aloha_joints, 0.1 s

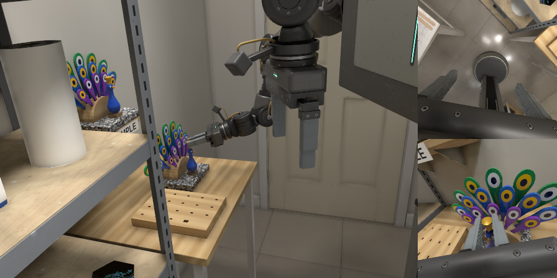R joints 30 68 -107 79 62 -19 -95, 476 -602 154, 95 -14 -27, -14 -99 1, 19. L joints 120 21 -100 138 -70 19 -153, 362 138 440, 0 0 -100, 0 -100 0, 110. Torso joints 905. Base. Camera 540 623 663, -10 -92 -38, -99 14 -8
[2.088, 0.375, -1.744, 2.401, -1.224, 0.337, -2.667, 1.00, 0.525, 1.180, -1.871, 1.378, 1.082, -0.325, -1.653, 0.17, 0.905, 0.000, 0.000, 0.000]

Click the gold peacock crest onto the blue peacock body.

[2.088, 0.375, -1.744, 2.401, -1.224, 0.337, -2.668, 1.00, 0.523, 1.176, -1.870, 1.378, 1.084, -0.327, -1.657, 0.00, 0.905, 0.000, 0.000, 0.000]
